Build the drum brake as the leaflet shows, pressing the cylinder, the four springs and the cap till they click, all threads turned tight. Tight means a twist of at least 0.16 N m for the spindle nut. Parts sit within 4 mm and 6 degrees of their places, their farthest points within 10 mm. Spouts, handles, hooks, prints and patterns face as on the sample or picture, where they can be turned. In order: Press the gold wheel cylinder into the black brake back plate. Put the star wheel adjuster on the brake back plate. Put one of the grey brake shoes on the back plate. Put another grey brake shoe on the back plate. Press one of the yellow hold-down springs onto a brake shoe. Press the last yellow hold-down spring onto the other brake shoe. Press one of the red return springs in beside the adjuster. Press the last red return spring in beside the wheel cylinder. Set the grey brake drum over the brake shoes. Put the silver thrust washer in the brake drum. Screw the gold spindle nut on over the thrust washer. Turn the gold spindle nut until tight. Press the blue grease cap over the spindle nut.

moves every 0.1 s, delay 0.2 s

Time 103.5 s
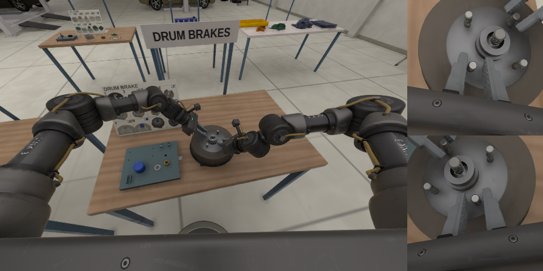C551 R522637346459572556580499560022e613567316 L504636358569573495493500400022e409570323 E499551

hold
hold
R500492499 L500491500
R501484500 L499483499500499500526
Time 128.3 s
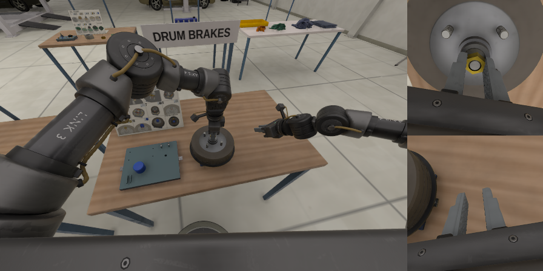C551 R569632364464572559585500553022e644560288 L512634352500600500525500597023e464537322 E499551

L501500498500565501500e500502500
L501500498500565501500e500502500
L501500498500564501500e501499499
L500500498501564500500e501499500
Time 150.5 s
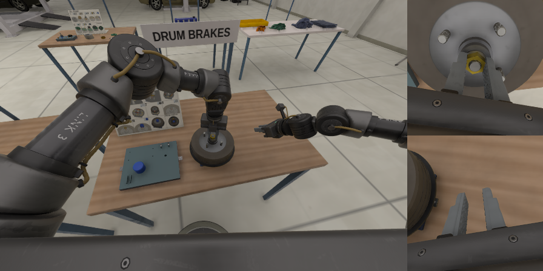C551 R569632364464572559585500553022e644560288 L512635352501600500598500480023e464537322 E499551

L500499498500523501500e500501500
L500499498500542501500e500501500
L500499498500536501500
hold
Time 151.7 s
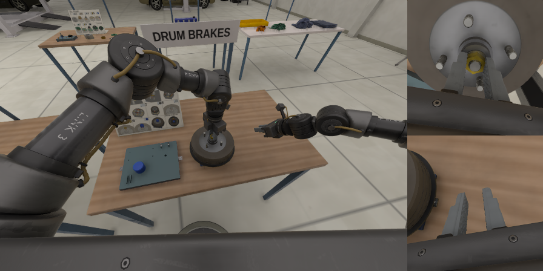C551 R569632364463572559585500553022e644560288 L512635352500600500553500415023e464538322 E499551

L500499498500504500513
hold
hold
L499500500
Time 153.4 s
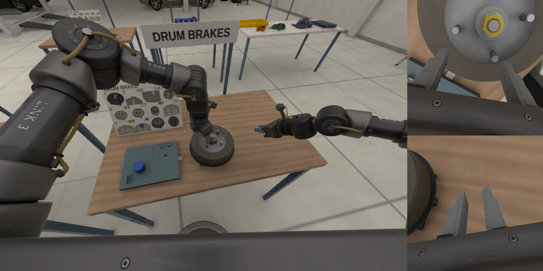C551 R570632364463572559585500553022e644560288 L495630347512599509556501417070e431533325 E499551

L450508483507494491500
L448509483507494491500e428513479
L448509484507494490500e430517473
L448509484508494491500e427521465
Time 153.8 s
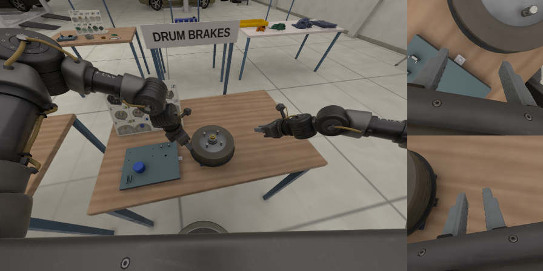C551 R569632364463572559585500553022e644560288 L475633340524595520563501422070e401537320 E499551

L449510484508494491500e426526456
L449510484508494491500
L449510484508494491500
L448512484509494492500
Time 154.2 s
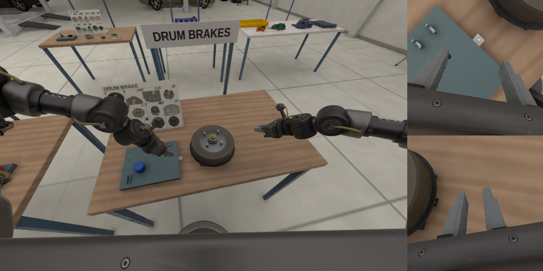C551 R569632364463572559585500553022e644560288 L454637334534588533569500428070e372547303 E499551

L449512484509494492500
L451513485509495492500
L455513486508495493500
L465513490507496495500
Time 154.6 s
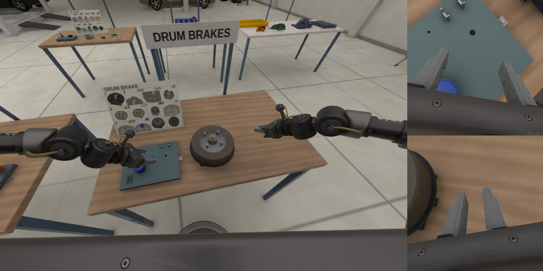C551 R570632364464572559585500553022e644560288 L436641328539581544574500433070e354557281 E499551

L477511494505497496500
L488507497
hold
hold
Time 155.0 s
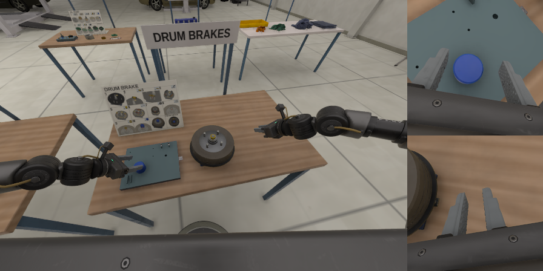C551 R570632364464572560585500553022e644560288 L421647324543572554578500438070e344563258 E499551

hold
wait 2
L501500500
L502500500
hold
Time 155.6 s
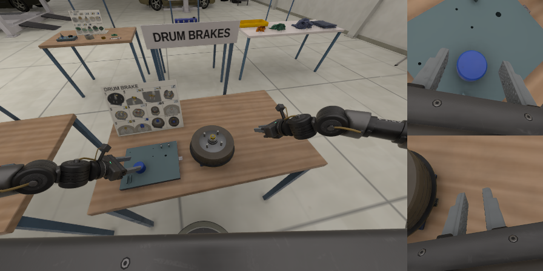C551 R569632364464572559585500553022e644560288 L420647323543572554578500438070e344563257 E499551

hold
hold
L501505503
L503512505
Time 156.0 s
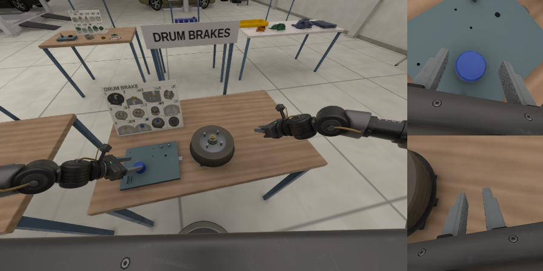C551 R569632364464572559585500553022e644560288 L421647323543572554578500438070e344563258 E499551

R500500500 L504519505
L503523504
L501520502
L500515500501500500500
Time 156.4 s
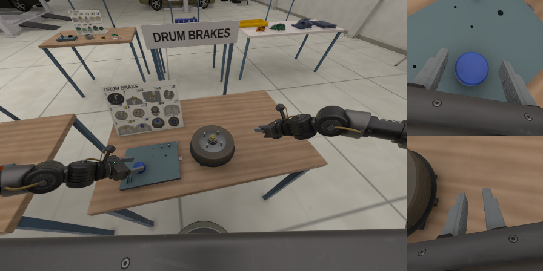C551 R569632364464572559585500553022e644560288 L422654325543572554578500438070e346567262 E499551

hold
hold
L501500500
L501500500500500500460
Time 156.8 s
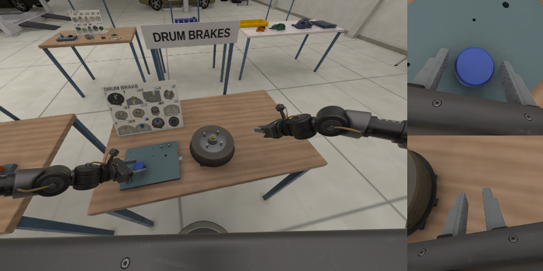C551 R569632364464572559585500553022e644560288 L422658325543572555578500438070e347569264 E499551

L500500500500500500460
L500500500500500500460
L500500500500500500460
L500500500500500500490
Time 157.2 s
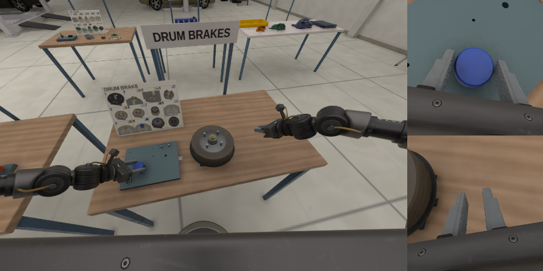C551 R569632364464572559585500553022e644560288 L422658325543572555578500438050e347569264 E499551

L500500500500500500490
L500500500500500500490
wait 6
L499500500
hold
hold
hold
L503491501
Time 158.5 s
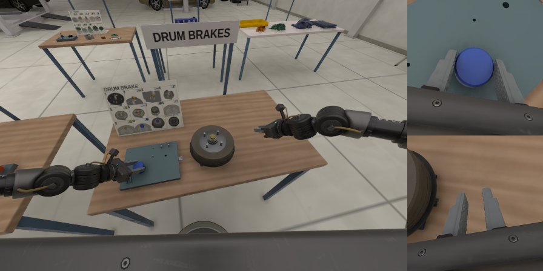C551 R569632364464572559585500553022e644560288 L422658326543572555578500438050e347569264 E499551

L508481502
L521472506
L535469511
L546470515
L551472517
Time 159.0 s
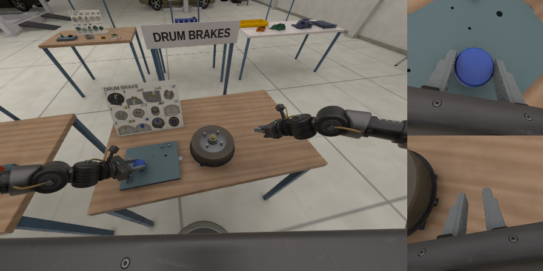C551 R570632364464572560585499553022e644560288 L428650327543572555578500438050e348567268 E499551

L553475517e531490558
L553477517e540485562
L554478516e546481562
L554479517e553477559
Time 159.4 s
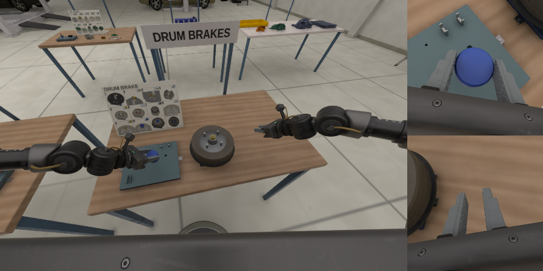C551 R569632364464572559585500553022e644560288 L448639333543572555578500438050e360563289 E499551

L555480517e559473556
L555482517e564471551
L555482517
L555484517
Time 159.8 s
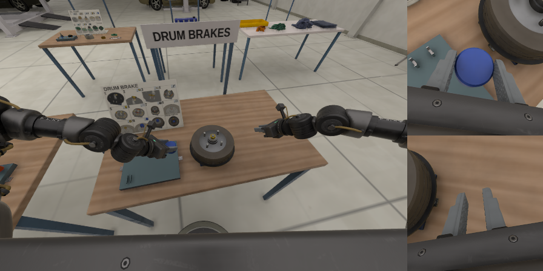C551 R569632364464572560585500553022e644560288 L470630340543572555578500438050e383553312 E499551

L555484517
L555486517
L554487517e559484515
L552490516e556488511
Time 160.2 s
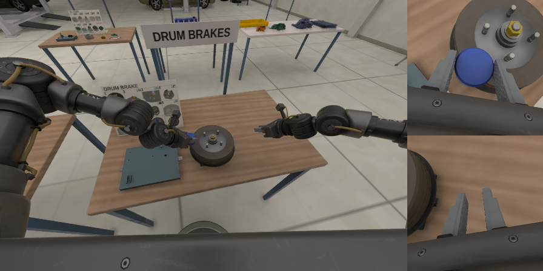C551 R569632364464572559585500553022e644560288 L489625346543572555578500438050e403546321 E499551

L541495512
L528501508
L514502504
hold
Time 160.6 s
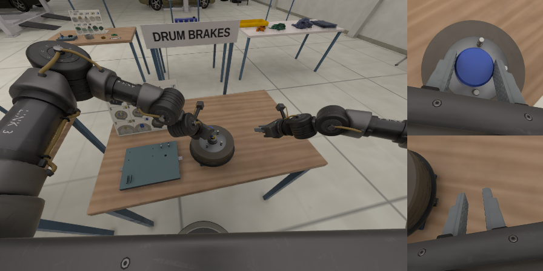C551 R569632364464572559585500553022e644560288 L509621353543572555578501438050e424541326 E499551

hold
hold
hold
L501504500
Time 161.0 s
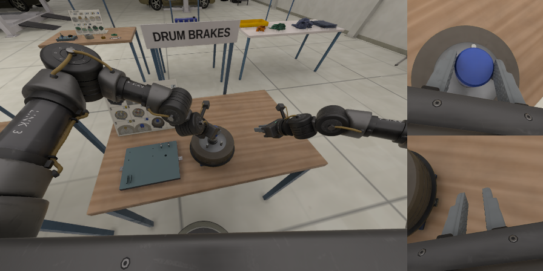C551 R570632364464572559585500553022e644560288 L513622354543572555578500438050e428542327 E499551

L501508500
L501512500
L500513500
L500516499
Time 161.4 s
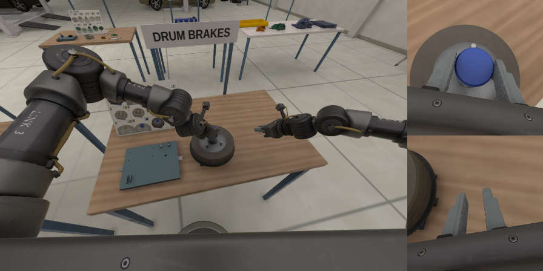C551 R569632364464572559585500553022e644560288 L514624354543572555578500438050e428544327 E499551

L500517499
L500516500
L500511500
L499506500
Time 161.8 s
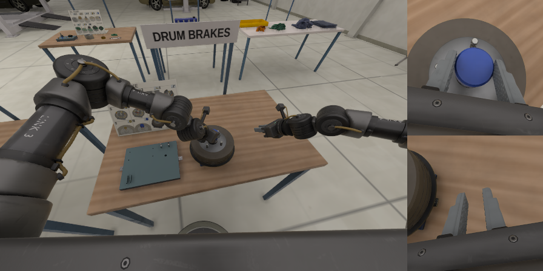C551 R569632364464572559585500553022e644560288 L514630354543572555578500438050e428550327 E499551

hold
hold
hold
L500506500
